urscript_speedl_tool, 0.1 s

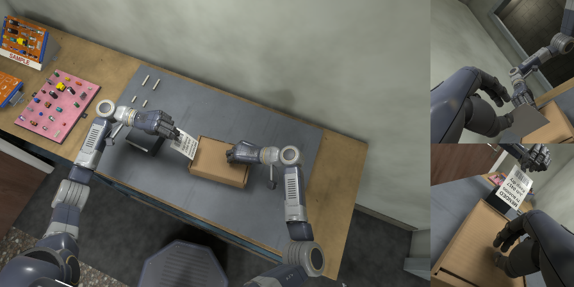R 71 987 334, -37 92 11, -88 -38 27, 5, tips 15 38 123, 24 58 125, 6 58 125, -10 40 66, -21 39 60. L -142 866 380, 76 61 -20, -59 79 18, 17, tips 15 -30 124, 23 -62 125, 7 -61 125, -10 -40 66, -21 -39 59. Base. Camera 1949, 0 93 38, 100 0 0

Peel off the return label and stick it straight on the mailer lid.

speedl(in_tool([0.000, 0.000, 0.000, 0.00, 0.00, 0.00]), a=5) # right
rq_move(155) # right
set_thumb([0.000, 0.000, 0.000]) # right
set_index([0.000, 0.000, 0.000]) # right
set_middle([0.000, 0.000, 0.000]) # right
set_ring([0.000, 0.000, 0.000]) # right
set_little([0.000, 0.000, 0.000]) # right
speedl(in_tool([0.001, -0.003, 0.002, 0.00, 0.00, 0.00]), a=5) # left
rq_move(208) # left
set_thumb([0.011, 0.005, 0.007]) # left
set_index([0.000, 0.000, 0.000]) # left
set_middle([0.000, 0.000, 0.000]) # left
set_ring([0.000, 0.000, 0.000]) # left
set_little([0.000, 0.000, 0.000]) # left
set_base([0.000, 0.000, 0.00])
